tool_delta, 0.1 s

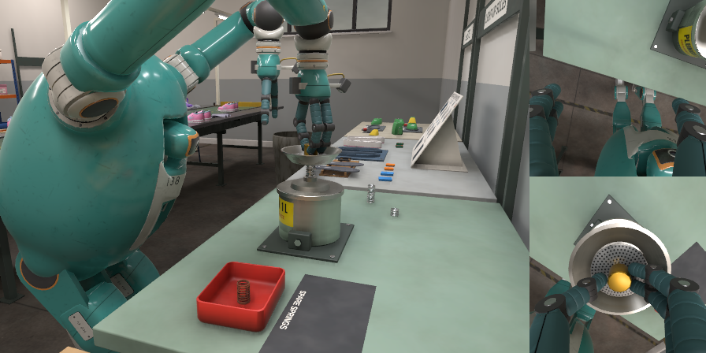R 91 133 802, 0 100 0, 39 0 -92, 25, tips 0 -21 145, 12 20 147, -12 21 147. L 7 94 1020, -1 100 1, -10 0 -99, 126, tips 0 75 146, 12 -74 146, -12 -74 146. Base. Camera 333, 0 24 97, 100 1 0

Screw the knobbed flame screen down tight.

R500501501500500445503t500499500i500501500m500502500 L500500500t500500500i500500500m500501500
